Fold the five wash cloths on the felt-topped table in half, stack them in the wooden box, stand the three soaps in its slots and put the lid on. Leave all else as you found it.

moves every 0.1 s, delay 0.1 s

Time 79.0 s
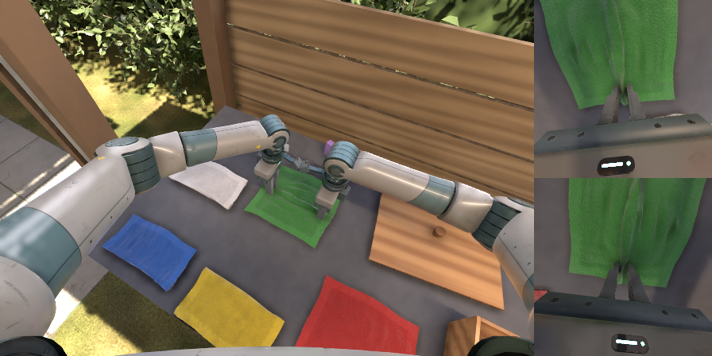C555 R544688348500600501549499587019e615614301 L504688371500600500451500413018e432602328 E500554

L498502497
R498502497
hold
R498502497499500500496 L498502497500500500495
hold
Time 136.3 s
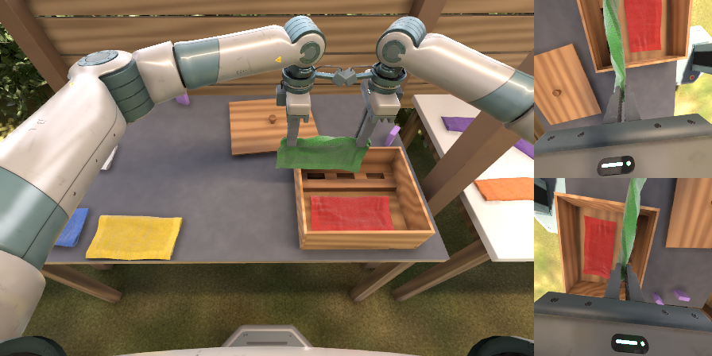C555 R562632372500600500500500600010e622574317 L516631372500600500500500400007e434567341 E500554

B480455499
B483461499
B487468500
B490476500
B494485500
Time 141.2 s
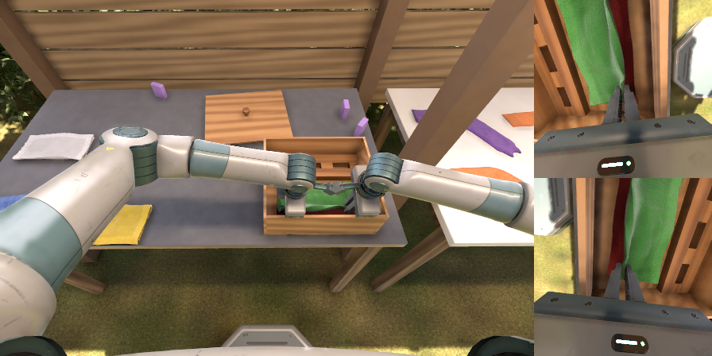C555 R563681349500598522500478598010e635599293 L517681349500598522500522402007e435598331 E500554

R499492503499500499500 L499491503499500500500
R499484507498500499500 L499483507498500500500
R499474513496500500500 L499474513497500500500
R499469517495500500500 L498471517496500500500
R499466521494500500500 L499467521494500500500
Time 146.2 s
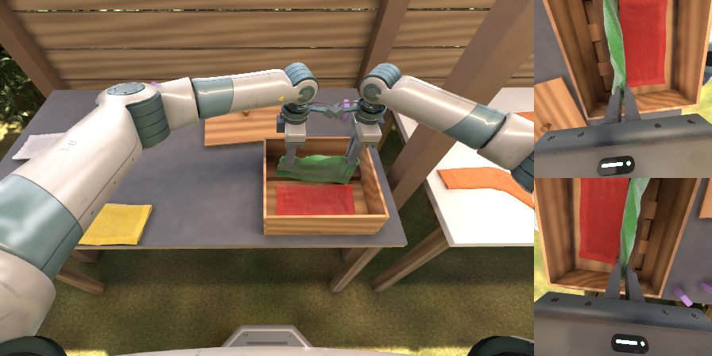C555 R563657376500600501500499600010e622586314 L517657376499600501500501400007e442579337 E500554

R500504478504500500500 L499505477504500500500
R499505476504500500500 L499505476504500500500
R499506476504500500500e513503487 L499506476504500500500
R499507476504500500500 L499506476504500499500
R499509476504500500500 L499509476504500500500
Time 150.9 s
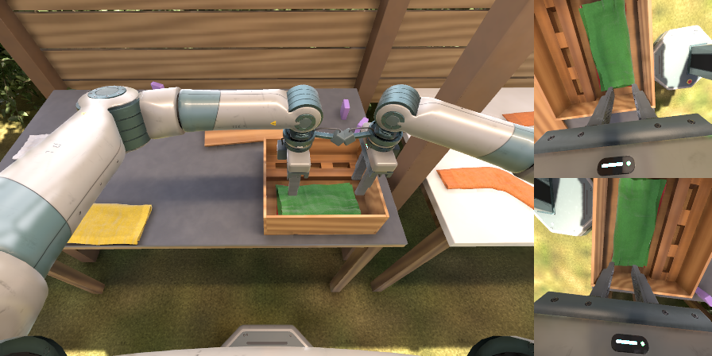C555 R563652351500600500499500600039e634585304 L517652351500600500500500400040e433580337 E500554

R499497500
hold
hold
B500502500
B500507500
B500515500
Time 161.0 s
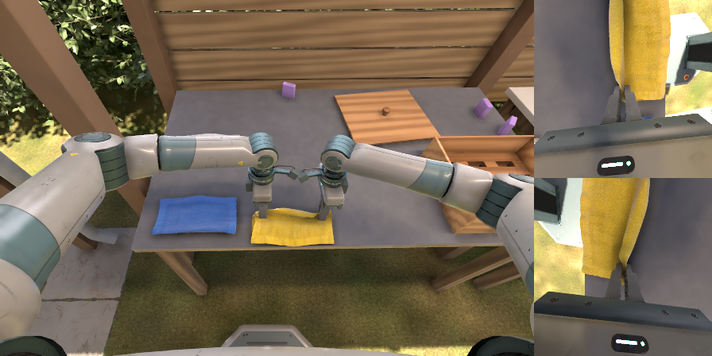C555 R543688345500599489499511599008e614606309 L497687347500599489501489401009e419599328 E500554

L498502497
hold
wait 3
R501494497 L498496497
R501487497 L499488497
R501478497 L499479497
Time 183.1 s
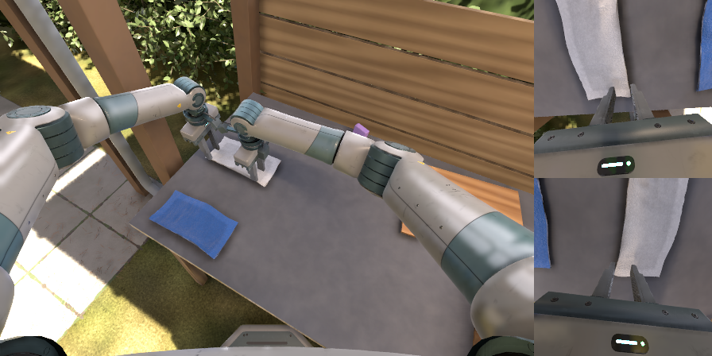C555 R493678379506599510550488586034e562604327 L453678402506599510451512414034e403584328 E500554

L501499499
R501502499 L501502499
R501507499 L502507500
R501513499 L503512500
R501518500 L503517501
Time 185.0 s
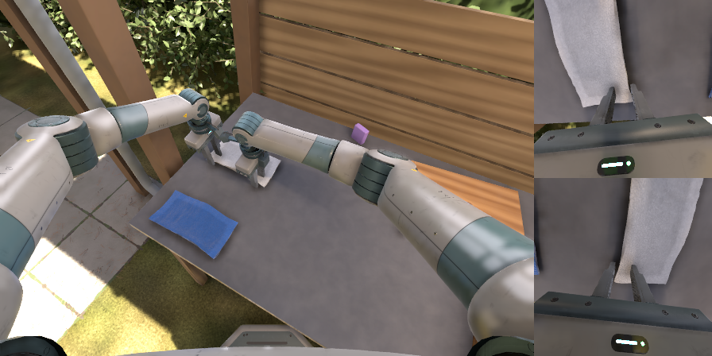C555 R493687379506599510549488586034e559608325 L453687403506599510451512414034e407589328 E500554

hold
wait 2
R501500499 L502499499
L502500499
R501501499 L501501499
R501501499 L501501499
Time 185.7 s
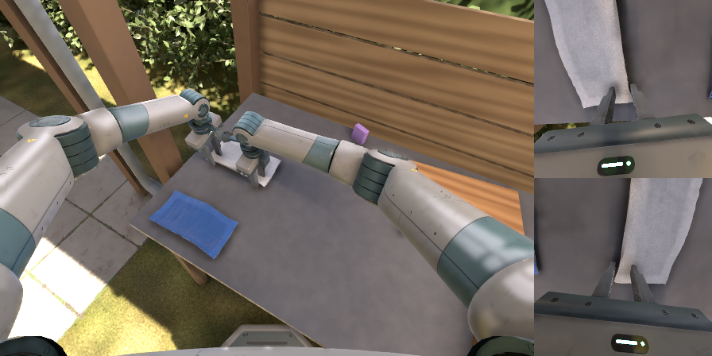C555 R494687380506599510549488586034e559608325 L454687403506599510451512414034e407589328 E500554

R501501499
R501501499 L501500499
R501501500500500500495 L501501499500500501494
R502501501 L502501500
R502501501500500500494 L502501501500500501495
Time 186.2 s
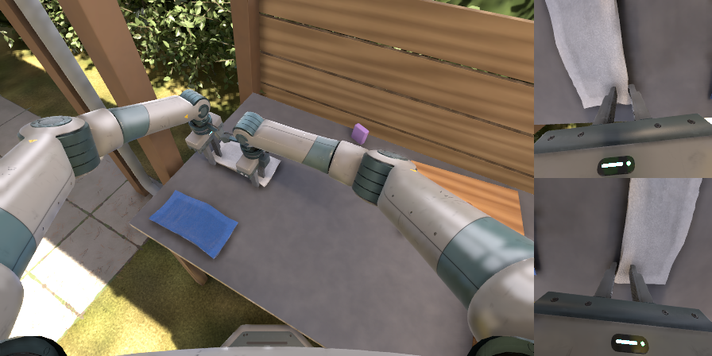C555 R494688380506599510549488586029e559608325 L454688404506599510451512414028e408590328 E500554

R503501502 L503501502
R503502502500500500494 L503501502500500500494
R503501503 L504501503
R503501503500500500495 L503501503500500500494
R503501504 L504501503
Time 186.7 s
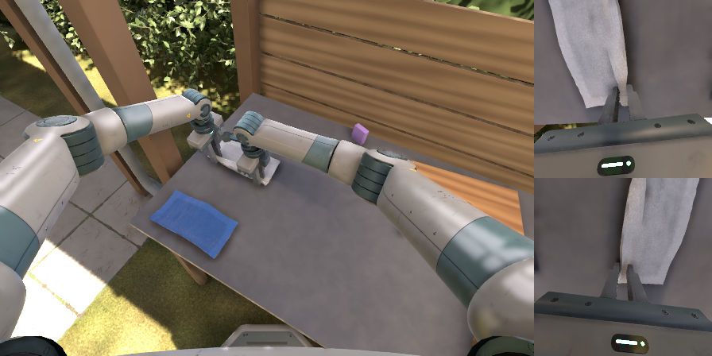C555 R494688381506599511549488586013e559608325 L454688405506599511451512414014e410590330 E500554

R503502504500500500494 L503501503500500500493
R504502504 L503501503
R505502505 L503502503500500500494
R505501505 L504501504500500500494
L504501504500500500495
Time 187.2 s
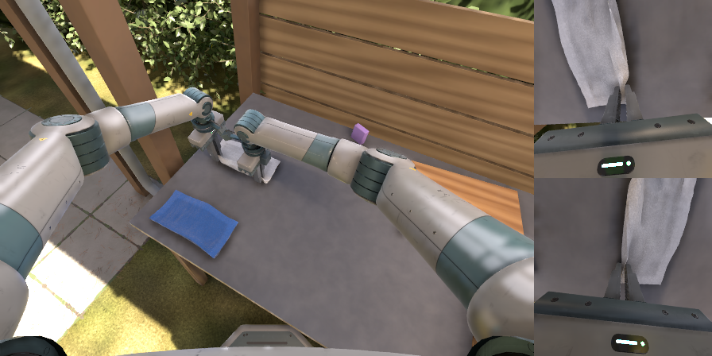C555 R495687383506599510549488586009e558607326 L455688406506599510451512414011e412590330 E500554

R504501503
hold
hold
R503502501
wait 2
R503493500 L502492499
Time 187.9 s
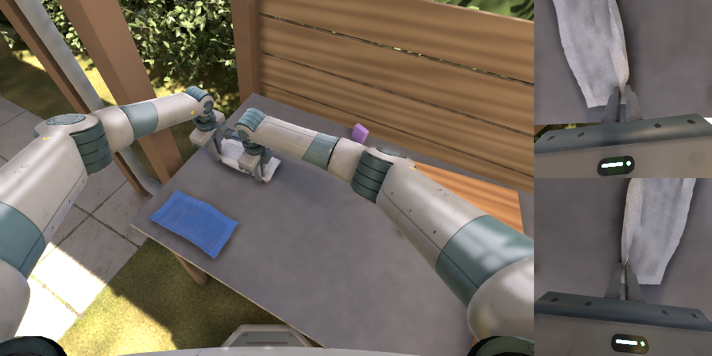C555 R495687383506599510549488586008e558607326 L456687407505599510451511414011e413590331 E500554

R504483500 L502482499
R505472500500499500500 L503471499500499500500
R506465500 L504464498
R507460498 L505459496
R509458498500498500500 L507456495500499500500
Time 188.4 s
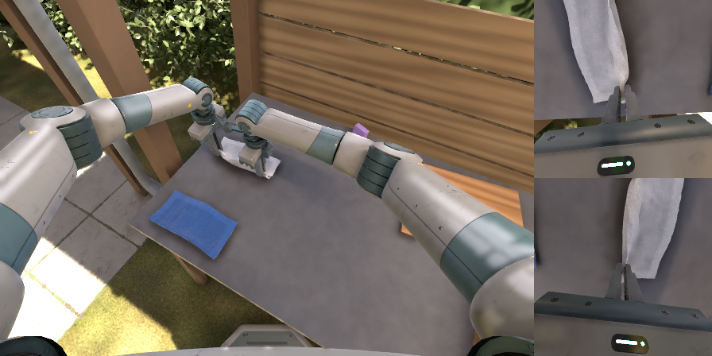C555 R496679383506599510548488587006e561605326 L457679406505599510452511413010e410586330 E500554

R511456498499498500500 L509455494500498500500
R513456498499497500500 L511455494499497500500
R517455498499497500500 L513456493499497500500
R519456497499495501500 L517456492498496500500
R526456497498494501500 L523456489498494501500
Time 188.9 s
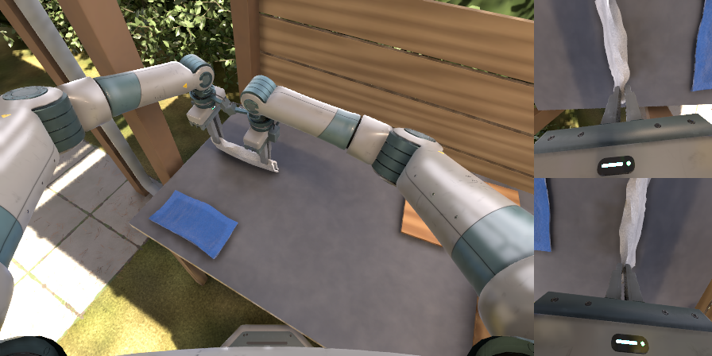C555 R501662383505599510545489588006e568598330 L460662404505599510454511412010e405577332 E500554

R533456497498492501500e532477506 L529455487498492501500
R541457497497491500500e538476504 L536456484498491501500
R547458497498491500500 L541458482498491501500
R552461495497491500500 L545461480498491501500
R555464495498490500500 L548464478498491501500
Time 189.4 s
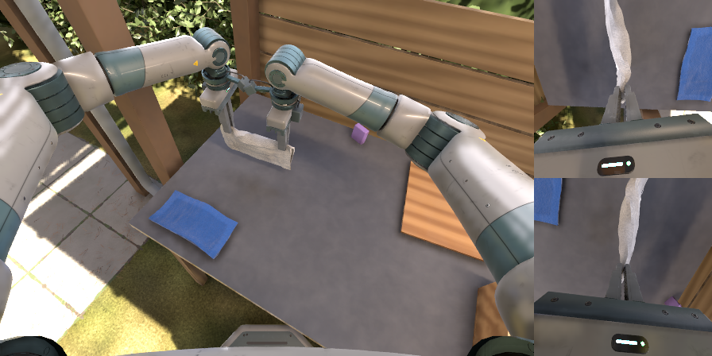C555 R515645382504600508535491593006e582590331 L473645399503600508464509407010e408568335 E500554

R555468495497490500500 L549468478497490500500
R554472496497490501500 L548472478497490500500
R552476496497490501500 L547476479497489500500
R551479496497490500500e541478489 L546479479498489501500
R549482496498489500500e540473489 L545482479498490501500
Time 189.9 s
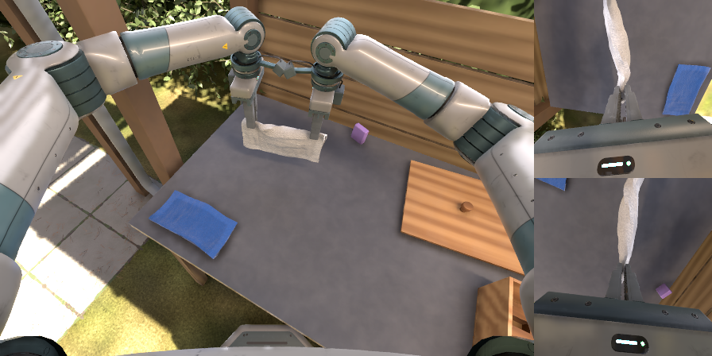C555 R536634381501600505523495597006e600583328 L492633391502600505478505403010e419562339 E500554

R547483496498490500500e536474489 L544483480498490501500
R545485496498490500500e533480487 L543485481498491500500
R543487496497491500500 L541487481498491500500
R540490496497492500500 L538490482498492500500
R537492497498492500500 L536492483498492500500
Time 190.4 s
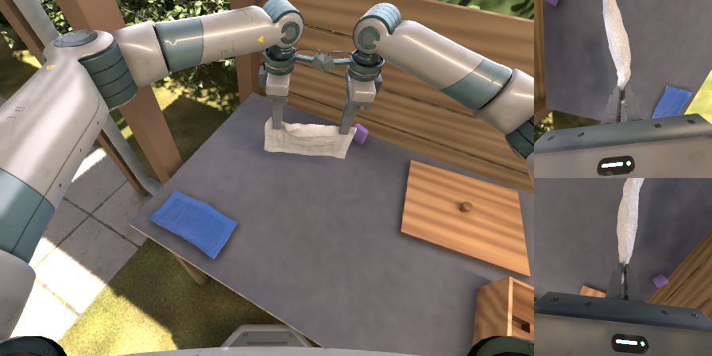C555 R554628380501600502509498600006e615575323 L509628384500600502491502400010e433559341 E500554

R533494497499493500500 L532494485498493500500
R529495498499494500500 L528495486499494500500
R519496498499496500500 L519497490
hold
hold
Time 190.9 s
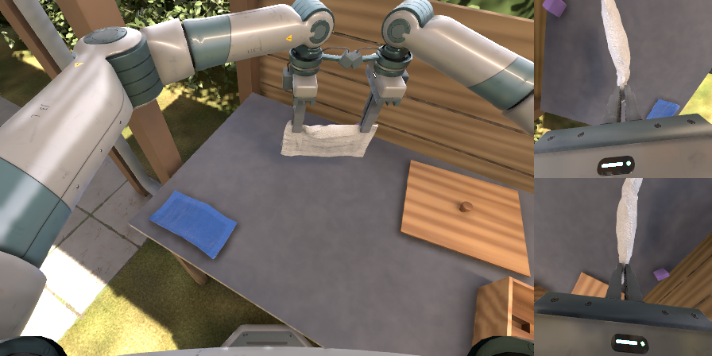C555 R566626379500600500500500600006e623572318 L520626379500600500499500400009e443559341 E500554

R500499499
hold
hold
hold
hold
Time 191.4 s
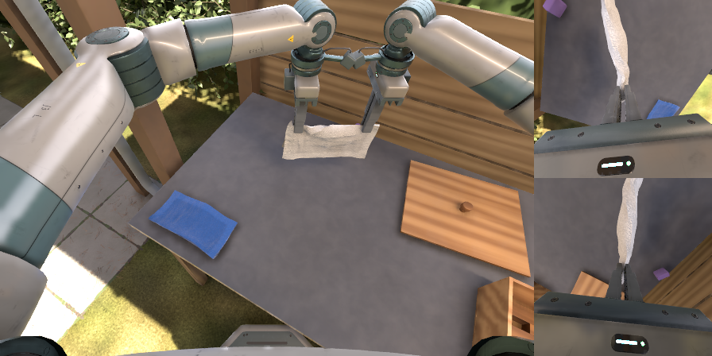C555 R567626379500600500500500600006e624572318 L521626379500600500499500400009e444559341 E500554

R498499498 L498499499
L497499499
hold
hold
hold
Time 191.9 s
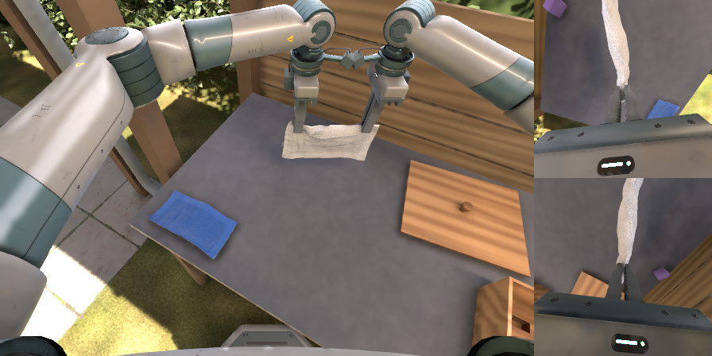C555 R567627379500600500500500600006e624572318 L521626379500600500499500400009e444559341 E500554

hold
hold
hold
hold
B498499499
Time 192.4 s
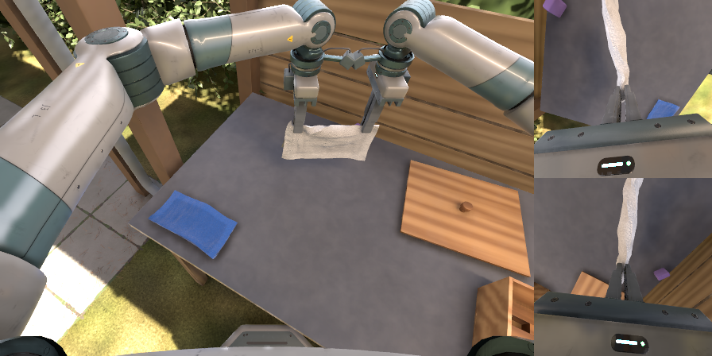C555 R567627379500600500500500600006e624572318 L521626379500600500499500400009e444559341 E500554

B492495492
R499498498 B481490480
B469483468
B459478457
B451473449
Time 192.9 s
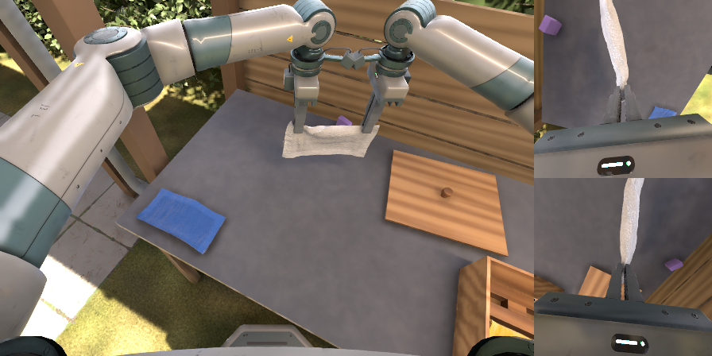C555 R567627377501600499500501600006e623572319 L521626377500600500499500400009e442558340 E500554

B444471443
B441470440
B441470439
B443471441
B447473445
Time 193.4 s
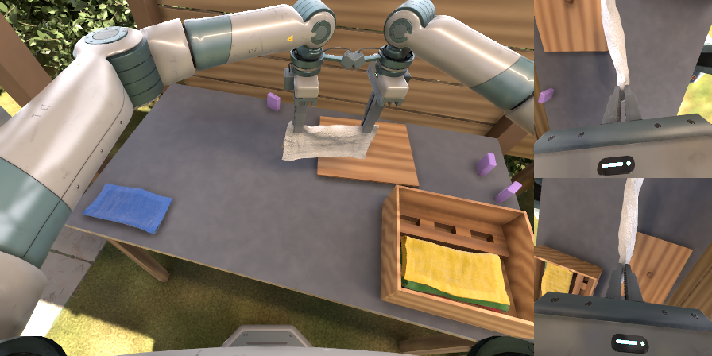C555 R566626379500600500500500600006e619572323 L520626379500600500499500400009e439558343 E500554

B454477451
B463481460
B473485472
B485491484
B495494493
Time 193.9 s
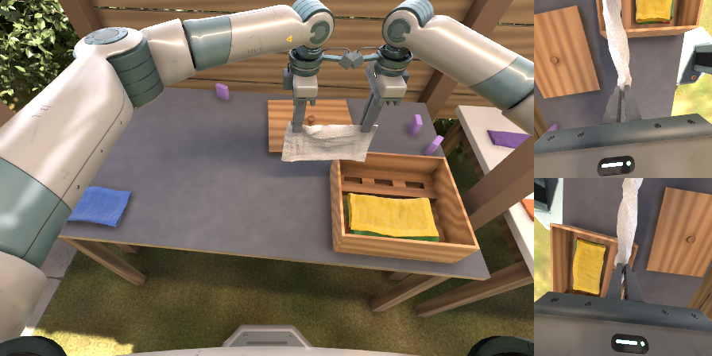C554 R566626380500600500500500600006e621572321 L520626380499600500499500400009e441559343 E500554

B497488495
B494474492
B490460488
B487449484
B485444483
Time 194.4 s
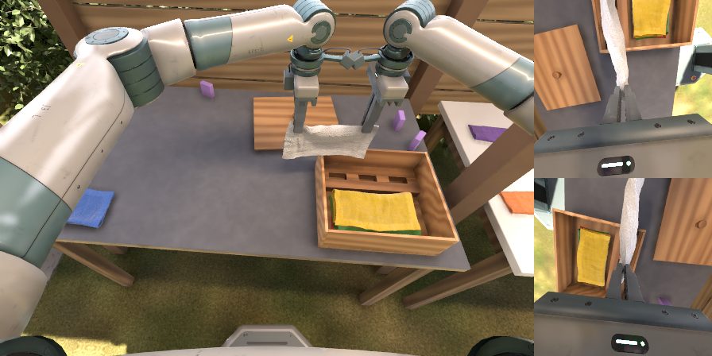C555 R568626378501600499500501600006e623572318 L522626378501600500499500400009e443559340 E500554

L502499497500500501500 B486446483
B488453485
B491464488
B494477493
hold
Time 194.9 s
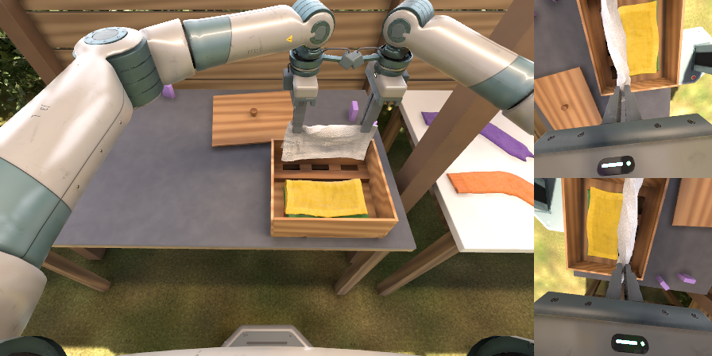C555 R565627379500600500500500600006e620572319 L519626379499600500499500400009e440559341 E500554

hold
hold
hold
hold
hold
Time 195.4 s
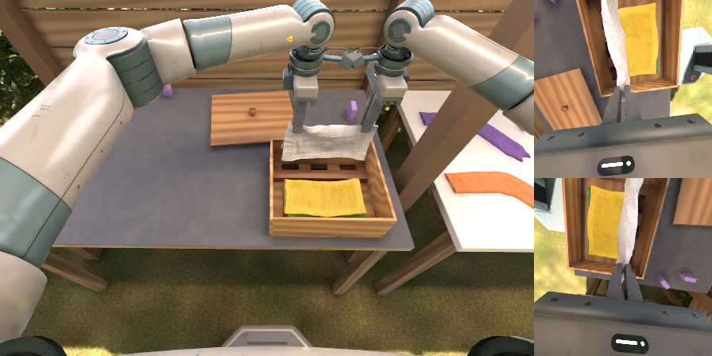C555 R567626379500600500500500600006e624572318 L521626379500600500499500400009e445559341 E500554

hold
hold
hold
hold
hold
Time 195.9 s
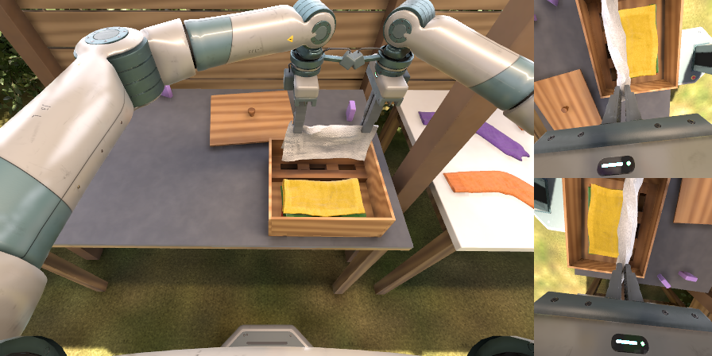C555 R566626379500600500500500600006e624572318 L521626379499600500499500400009e444559341 E500554

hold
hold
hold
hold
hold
